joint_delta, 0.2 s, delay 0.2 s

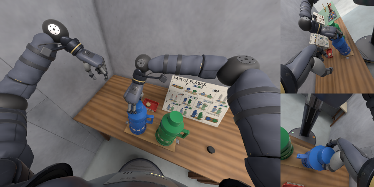R joints 96 13 -99 91 -53 77 98, 399 42 1064, 9 -5 -99, -89 45 -10, 54, tips 7 11 123, 25 79 125, 7 82 125, -10 43 56, -22 42 51. L joints 69 53 -41 97 109 -98 -45, 477 234 1178, 0 0 -100, 3 100 0, 26, tips 15 -18 124, 15 -76 125, 7 -43 74, -10 -41 66, -21 -39 60. Torso joints 774. Base. Camera 125 5 1482, 66 5 -75, 7 -100 0

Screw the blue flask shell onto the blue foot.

R498501497502495495504506t499497500i500504500m500504500r500500500l500500500 L501499500500500499501501t500500500i500500500m500500500r500500500l500500500 B500500500
